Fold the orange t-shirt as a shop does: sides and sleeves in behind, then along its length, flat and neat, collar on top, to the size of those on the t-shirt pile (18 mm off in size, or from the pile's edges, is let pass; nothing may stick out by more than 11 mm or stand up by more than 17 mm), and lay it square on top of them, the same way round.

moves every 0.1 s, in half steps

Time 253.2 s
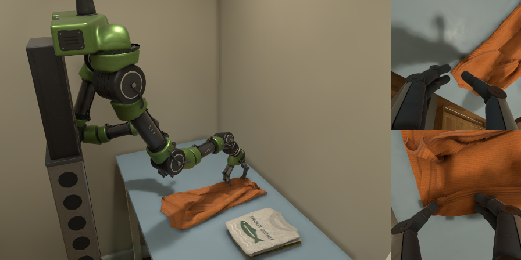C523 R542715604500600501411501455069t500457646i512542647m488543647e469647532 L463694586505599487586489451020t500519645i512482647m488482646e359647603

R507500479
R508500477
R510498478
R510498478
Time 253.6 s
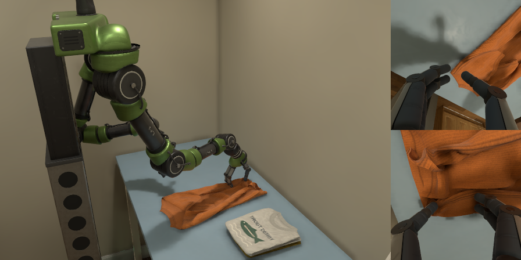C523 R544715600500600501411501455069t500457646i512542647m488543647e469647530 L463694586505599487586489451020t500519645i512482647m488482646e359647603

R509498480
R509500480
R509500480
R507500481
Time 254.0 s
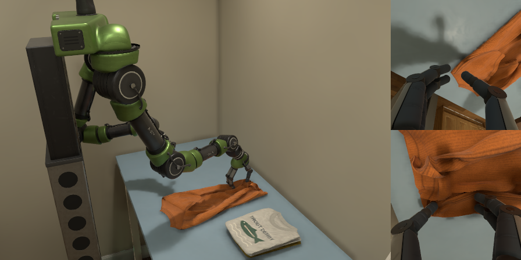C523 R546715597500600501411501455069t500457646i512542647m488543647e469648528 L463694586505599487586489451020t500519645i512482647m488482646e359647603

R504498486
R502498490i500501500
hold
hold
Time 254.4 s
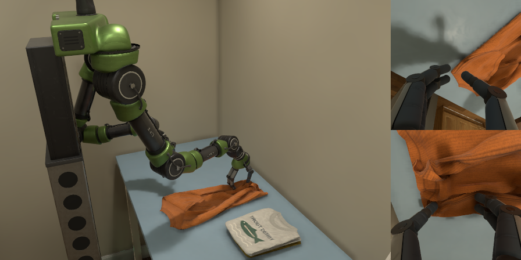C523 R546715596500600500411501455069t500457646i512543647m488543647e469648527 L463694586505599487586489451020t500519645i512482647m488482646e359647603

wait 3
R498500499 L499502493502500501500
R497500501 L501508489504502502500
R495500506 L503516479505504503500
R493498510 L505524471508504502500
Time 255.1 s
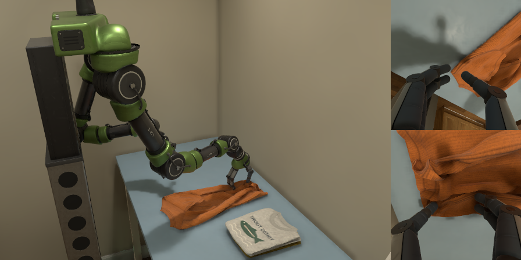C523 R546715596500600500411501455069t500457646i512543647m488543647e469648527 L464695585504599488586490450020t500519645i512482647m488482646e360647605

R491498515 L503532464508506502500
R490498517 L505538460510506502500
R487500518 L505540460510506502500
R489500519 L507540461510506502500
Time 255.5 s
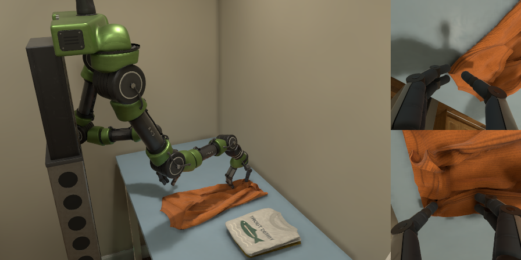C523 R545715599500600500411501455069t500457646i512543647m488543647e469648529 L465701579502600494584495447020t500519645i512482647m488482646e364649612

R490500517 L504540467507506503500
R489498519 L504540469507506503500
R487498518 L501542474505504503500
R487498518 L502540477506504501500
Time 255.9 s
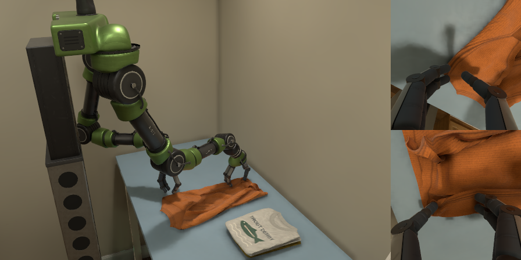C523 R543715602500600500411501455069t500457646i512543647m488543647e469647531 L465708574500600498583499444020t500519645i512482647m488482646e370651615

R489500515 L501538483
R491500514 L501534487
R493500510 L500526491502500501500
R494498508 L500516496
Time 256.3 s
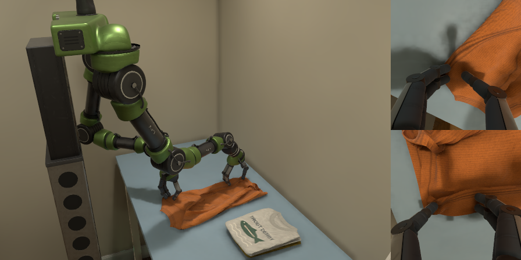C523 R542715605500600500411501455069t500457646i512543647m488543647e469646532 L466714572500600500582500443020t500519645i512482647m488482646e372651616

R495498506 L497508501
R493498506 L493502506
R490498508 L488500512
R484498510501502498500 L481500518
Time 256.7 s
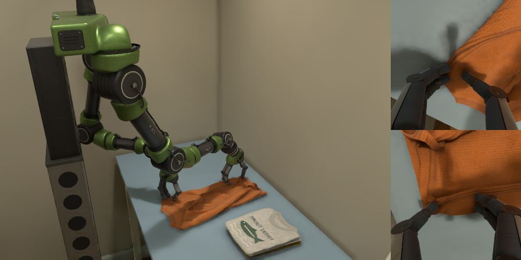C523 R541715606500600500411501455069t500457646i512543647m488543647e469646533 L465715572500600501582500443020t500519645i512482647m488482646e372651616

R480498515 L475500526
R476500518500504500500 L470500530
R475500521500504500500 L470500532
R475498521500504500500 L469500534
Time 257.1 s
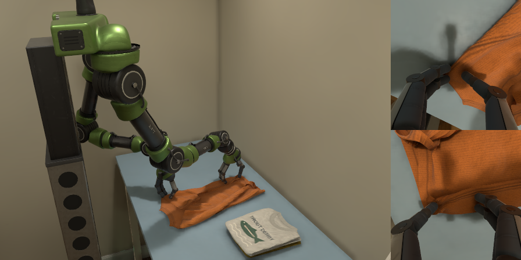C523 R538715609501600501410501456069t500457646i512543647m488543647e468646534 L461715577500600500582500443020t500519645i512482647m488482646e366649616

R475498521500504500500 L471498535
R473498521500504500500 L469498534
R476500520500504500500 L470498532
R476500520502504501500 L470500532
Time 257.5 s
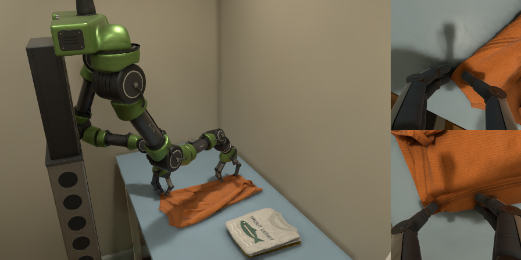C523 R533715613501600500409501458069t500456646i512543647m488543647e467645536 L456715584500600500582500443020t500519645i512482647m488482646e359646614

R476500518502504501500 L473500529
R480498515 L477500527
R483498512500502500500 L482500520
R488498508 L487500514
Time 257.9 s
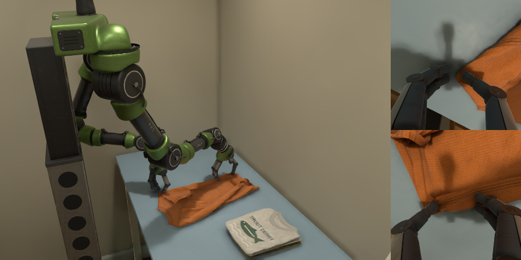C523 R530715616501600501408501460069t500456646i512543647m488543647e466645538 L452715589500600500582500443020t500519645i512482647m488482646e353643609

hold
hold
hold
hold
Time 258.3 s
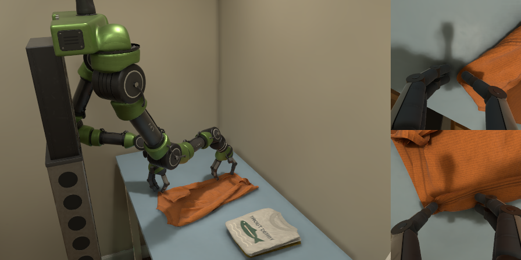C523 R529715617501600501408501460069t500456646i512543647m488543647e466645538 L451715590500600500582500443020t500519645i512482647m488482646e352643608

B499504500
B498515500
B496529501
Ri500500499 B495537501
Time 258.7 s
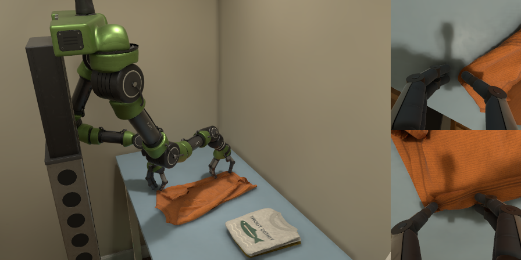C523 R526715623500600501408501460069t500456646i512543647m488543647e463645543 L448715595500600501582501443020t500519645i512482647m488482646e350643613

B495534501
B497521501
hold
Ri500500501
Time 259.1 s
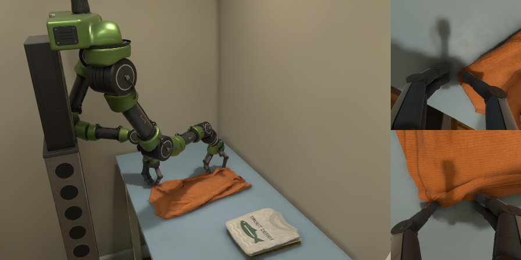C523 R520715633501600500408501460069t500456646i512543646m488543647e458645553 L443716605500600500582500443020t500519645i512482647m488482646e345643622

hold
L500498496
hold
R493498510
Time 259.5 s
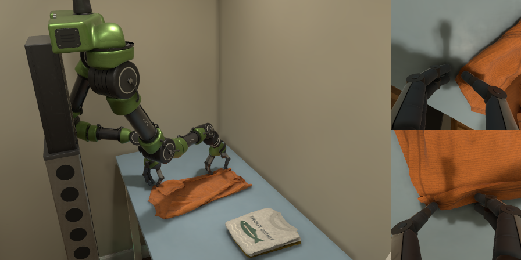C523 R522715630500600501408501460069t500456646i512543647m488543647e459645552 L444715603500600501582501443020t500519645i512482647m488482646e345643621

hold
hold
hold
hold
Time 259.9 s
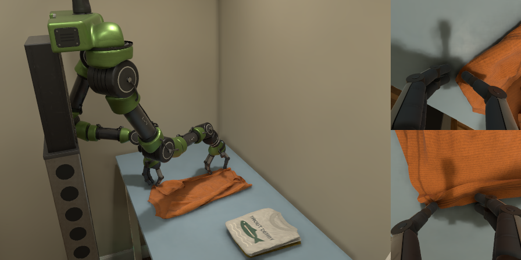C523 R522715631501600501408501460069t500456646i512543647m488543647e459645552 L444715603500600501582500443020t500519645i512482647m488482646e345643622

hold
hold
R498494499 L498496499
R499490497 L498490499t500502500i500499500m500498500
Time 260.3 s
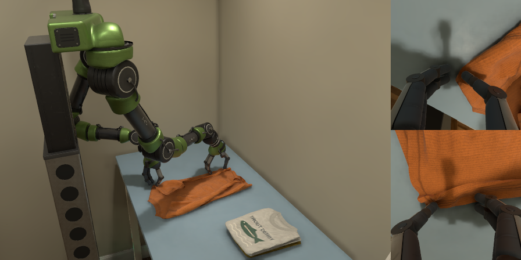C523 R521715631501600501408501460069t500456646i512543647m488543647e459645552 L444715603500600500582500443020t500519645i512482647m488482646e345643621

R498482495 L500482500
R498472490 L500474500t500504500i500497500m500496500
R498462486499500502500 L504462502i500497500
R497454479499502502500 L505454504t500504500i500496500m500496500
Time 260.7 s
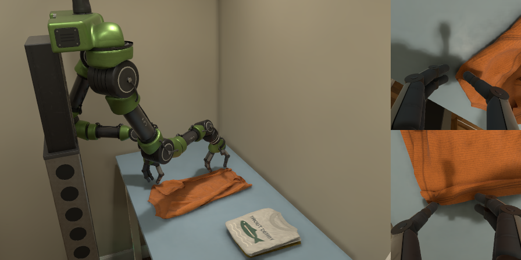C523 R521710630500600500408500460069t500456646i512543647m488543647e458646551 L444710604500600500582500443027t500523645i512479647m488479646e344642621

R495448473 L506448507498500499500t500503500i500496500m500497500
R494444464t500499500i500501500 L509446509t500503500i500496500m500496500
R494444455500502500500 L515444509498498499500t500504500i500495500m500496500
R493446444m500501500 L524444511498496499500m500496500
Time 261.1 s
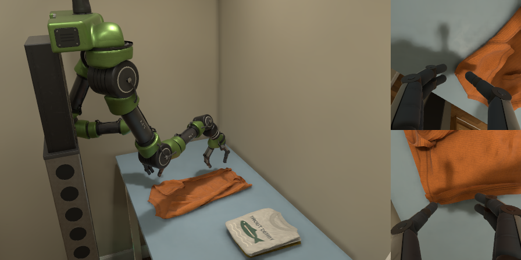C523 R520701624500600501408500461070t500456646i512543647m488543647e456648546 L446701606500600499583499444036t500527645i512474647m488474647e345643618

R494446431500504500500t500499500 L529446513498494499500t500505500i500495500m500495500
R495446421502504501500t500498500i500502500m500502500 L535448519496492498500
R495448407502504501500 L543448522496490498500t500506500i500494500m500494500
R492450397504504502500t500498500i500502500m500502500 L548448525494486499500t500503500i500496500m500497500
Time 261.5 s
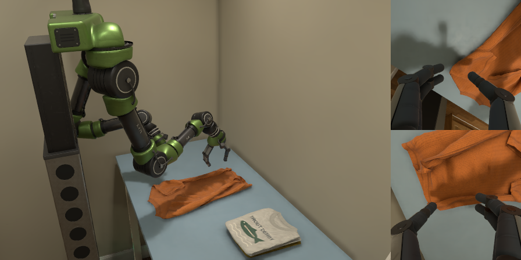C523 R520692610500600502407501463073t500454646i512545647m488544647e452652537 L453692609501600497585497448046t500532646i512469647m488469647e350646613

R492450384503506503500m500502500 L556448526494484499500t500507500i500493500m500493500
R492450375503506503500t500498500i500502500m500503500 L563450527494482499500t500504500i500496500m500496500
R492452369503506503500m500502500 L566452528495482497500t500507500i500493500m500492500
R492456369504506502500t500498500i500502500m500502500 L566456528495482497500t500503500i500497500m500496500
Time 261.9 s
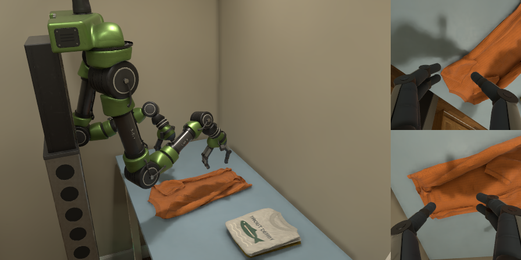C523 R518684590498600504406500466077t500453646i512546647m488546647e445656525 L463684614502600493590495457059t500538646i512463647m488463647e362651611

R494462380504504502500 L560462528495482497500t500506500i500494500m500494500
R492470397502504501500 L551470524496484500500t500504500
R495478425502502501500 L536478517496488500500t500504500i500496500m500496500
R495486449 L524486511
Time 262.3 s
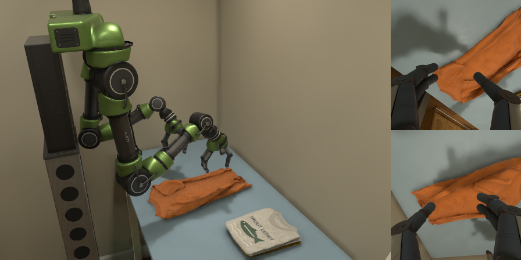C523 R517679573498600507405500468078t500452646i512547647m488547647e438657517 L472679617503599490594494465068t500543646i512458647m488458647e374655612

L511492505
hold
L500498500
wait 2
R496500498 L498502495t500497500i500502500m500502500
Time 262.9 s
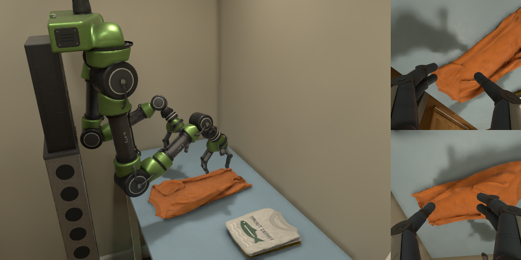C523 R517679571498600506405500468078t500452646i512547647m488547647e437657516 L473679618503599490594493466069t500544646i512458647m488457647e376655612

L496506489503502499500t500493499i500505499m500506499
R492502498t500503500i500497500m500497500 L493514481503506499500t500497500i500502500m500502500
R488504497t500502500 L491522472504512500500t500489499i500509499m500509500
R484508497t500504500i500496500m500496500 L489532462504516502500t500497500i500503500m500503500
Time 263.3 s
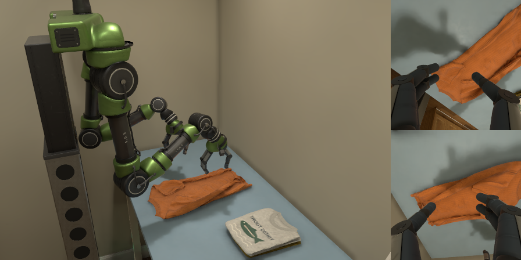C523 R516679571498600506405500468076t500453646i512546647m488546647e436657515 L473680616504600491593493464061t500539645i512461647m488461646e374655613

R479510497498500499500t500512499i500491500m500490500 L488540455505520503500t500495500i500505500m500505500
R475512497t500501500i500499500m500499500 L486546449506522501500t500496500i500505500m500505500
R471514495t500509499i500492499m500492499 L487548448506522501500i500509500m500509500
R469516495498500499500t500501500i500498500m500499500 L486550449504520500500t500496500i500505500m500505500
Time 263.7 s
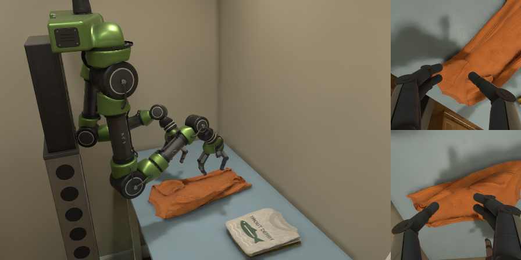C523 R513681571498600506405500468064t500459646i512540647m488540647e433657513 L471688607502600495588496452046t500532645i512469646m488468646e371654615

R465518495t500504500i500496500m500496500 L487550452504520500500t500492500i500508500m500508500
R464520497498498499500t500503500i500498500m500498500 L487552457504518500500t500496500i500505500m500505500
R463520494t500508499i500494499m500493499 L490552460504518500500t500493500i500505500m500508500
R465520495498498499500t500501500i500499500m500499500 L491550463504516500500i500505500m500505500
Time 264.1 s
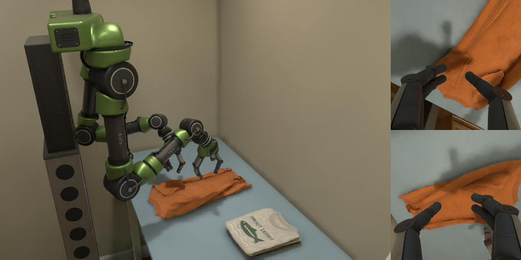C523 R507685570499600505405500468054t500465645i512536646m488536646e429657509 L469697600501600498582498442033t500526645i512476646m488476646e369654619

R465520495497500501500t500509498i500493499m500493499 L491550467502514501500i500505500m500505500
R467520496t500502501i500497501m500497501 L491550472502512501500t500496500i500505500m500505500
R467520496498500499500t500505500i500496500m500496500 L494552475502510501500t500496500i500505500m500505500
R469520496t500513497i500490498m500490498 L494550480503508499500i500505500m500504500
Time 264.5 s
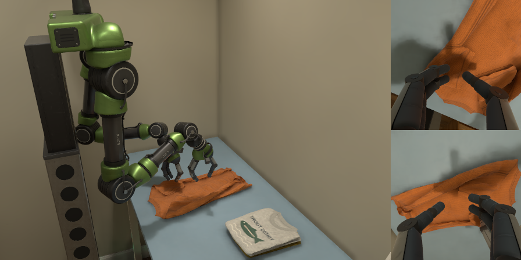C523 R501688569498600503405500468044t500470645i512531647m488531646e425657505 L467706595500600499577500436022t500520645i512481646m488482646e369653621

R469520496498498499500t500504500i500495500m500495500 L497546483503506499500t500496500m500503500
R469520495i500496501m500496501 L496540489t500495499i500504499m500504499
R469520495498498499500t500499501i500500501m500500501 L497532492500502500500t500488496i500509497m500510497
R469520495498500499500t500511497i500492498m500492498 L497522497t500499500i500502500m500501500
